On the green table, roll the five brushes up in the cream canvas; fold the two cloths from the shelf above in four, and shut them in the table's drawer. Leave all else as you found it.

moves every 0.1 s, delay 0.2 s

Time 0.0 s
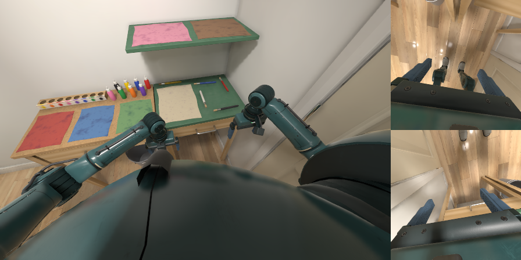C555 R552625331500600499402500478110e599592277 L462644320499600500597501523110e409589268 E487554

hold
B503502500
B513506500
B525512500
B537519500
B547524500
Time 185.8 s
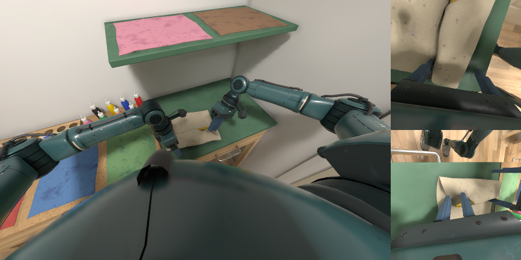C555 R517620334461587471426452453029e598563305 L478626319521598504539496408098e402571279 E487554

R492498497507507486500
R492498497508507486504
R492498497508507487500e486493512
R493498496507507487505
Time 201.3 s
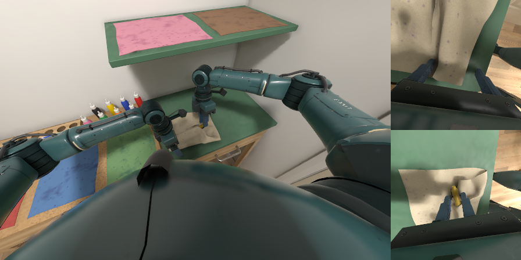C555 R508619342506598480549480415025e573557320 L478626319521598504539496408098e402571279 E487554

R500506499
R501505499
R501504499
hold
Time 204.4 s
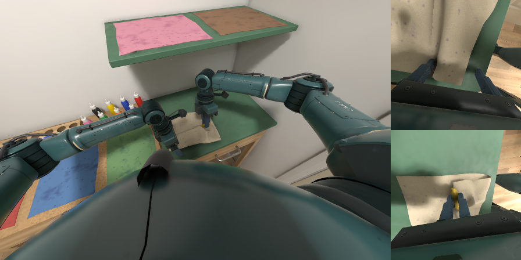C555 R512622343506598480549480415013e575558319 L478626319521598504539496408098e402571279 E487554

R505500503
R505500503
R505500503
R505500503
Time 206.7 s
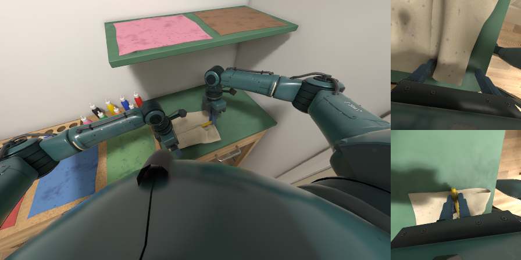C555 R520622348506598480549480415013e580557318 L478626319521598504539496408098e402571279 E487554

R505499503
R505500503
R505500504e501496501
R506500504
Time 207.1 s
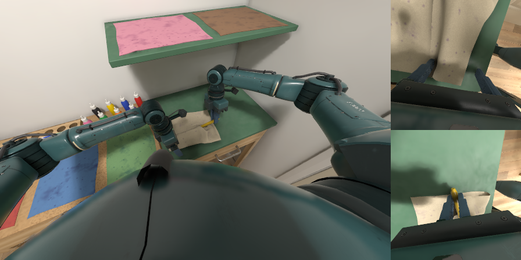C555 R522622349506598480549480415013e581557318 L478626319521598504539496408098e402571279 E487554

R506500504
R505500503
R505500503
R505500503
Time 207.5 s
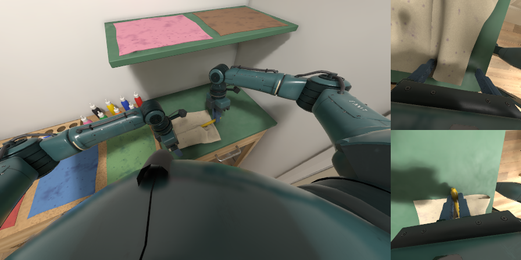C555 R525622350506598480549480415013e582556318 L478626319521598504539496408098e402571279 E487554

R505500503
R505500503
R505500503
R505500503
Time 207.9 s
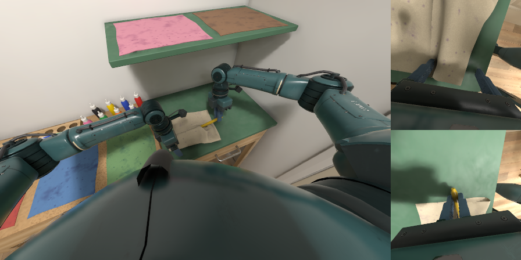C555 R527622352506598480549480415013e583555317 L478626319521598504539496408098e402571279 E487554

R505499503
R506499503
R506500503
R505500503
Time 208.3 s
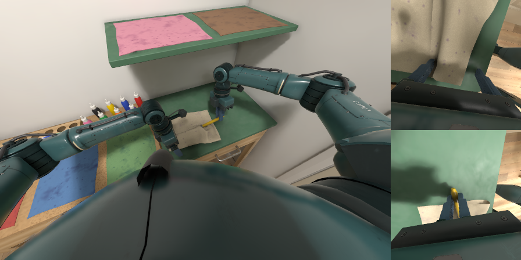C555 R529622353506598480549480415013e584555317 L478626319521598504539496408098e402571279 E487554

R505500503
R505500503
R505500503
R505500503
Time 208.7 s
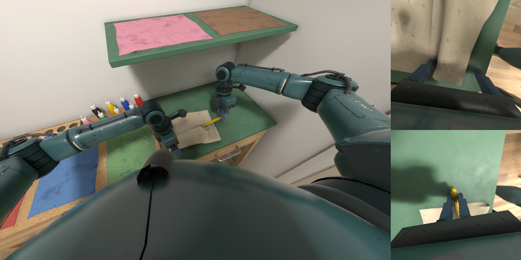C555 R531622354506598480549480415013e585555317 L478626319521598504539496408098e402571279 E487554

R505500503
R505500503
R505500503
R505500503
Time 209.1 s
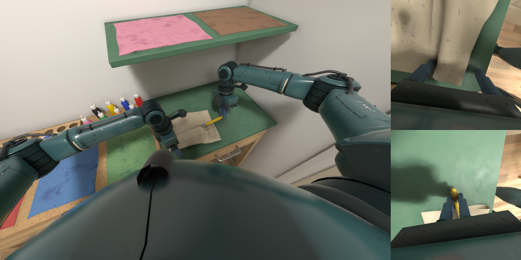C555 R533622355506598480549480415013e586555316 L478626319521598504539496408098e402571279 E487554

R505500503
R505499503
R506499503
R506500504
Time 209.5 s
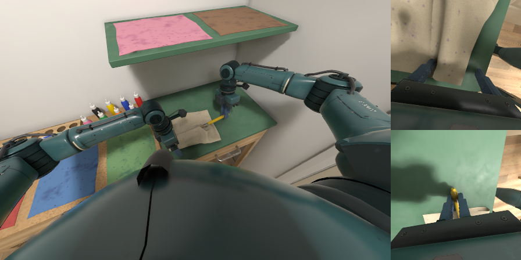C555 R536622356506598480549480415013e586555316 L478626319521598504539496408098e402571279 E487554

R505500504
R504500503
R505500503
R505500503
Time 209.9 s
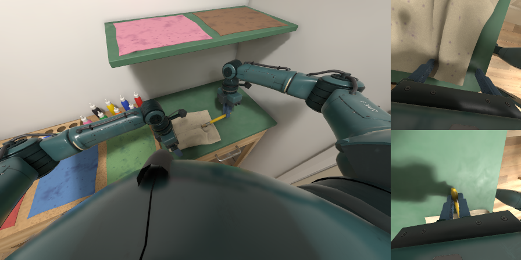C555 R538621358506598480549480415013e587554316 L478626319521598504539496408098e402571279 E487554

R505500503
R504500502
R503500502
R502500501
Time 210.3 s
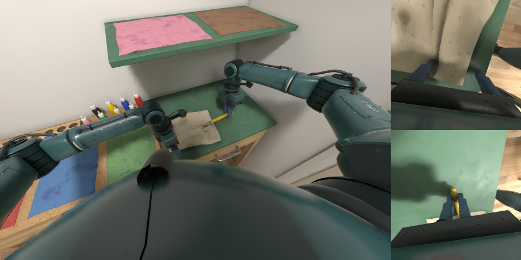C555 R540621359506598480549480415013e587554316 L478626319521598504539496408098e402571279 E487554

hold
hold
hold
R496500501501501500500 L499499500
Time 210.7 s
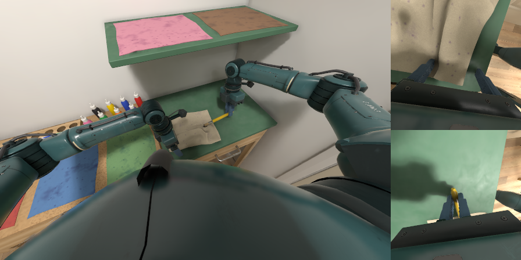C555 R541621359506598480549480415013e588554316 L478626319521598504539496408098e402571279 E487554

R492499501503503501500 L499495500
R485498501506505503500 L498488500
R480497501508507504500 L498483500499499500497
R476497501509507505500e502497500 L497482503499497500500
R476497500508507505500e501498500 L496485508500495501488
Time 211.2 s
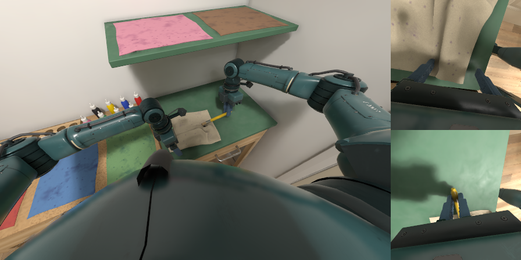C555 R537621360503599484545485412013e588554315 L478624319521598504539495408098e402570279 E487554

R478498499506506503500 L493490514499491502500
R479500497504504502500 L492494519499487503480
R481501495 L491497522499485503500
R482502494 L490498523499484503488
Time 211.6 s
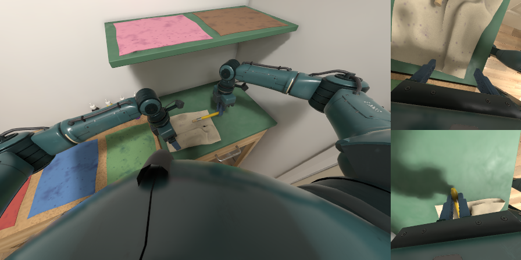C555 R528620360496600496537497407013e588554315 L476618323519598504546495411087e402567281 E487554

R483502494 L489499524498483503500
R483502494 L490500524498483504489
R483502493 L490499524499483504500
R483502493 L491499523499483503493
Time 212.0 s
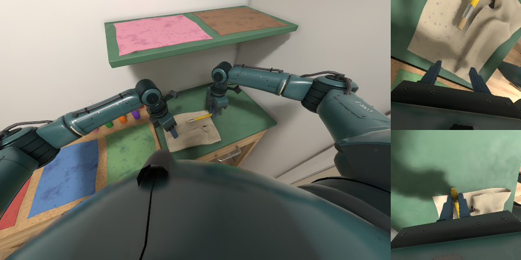C555 R520621358496600498536499407013e584556317 L472617332514599506566495425066e404566284 E487554

R482502493 L491499520499483503500
R483502494 L494500516499483503500
R484502494 L497501511499483502500
R485502495 L500501506498483501497
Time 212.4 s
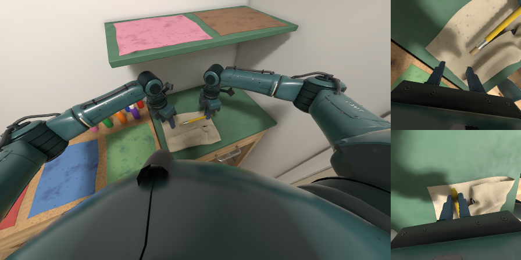C555 R512621355496600498536499407013e579557318 L468616342507600506582498443050e409564287 E487554

R488503495 L501502503498483500500
R491504496 L502502502499483500500
R494504498 L502502502499483500500
R496504499 L501501502498483500500e504499502
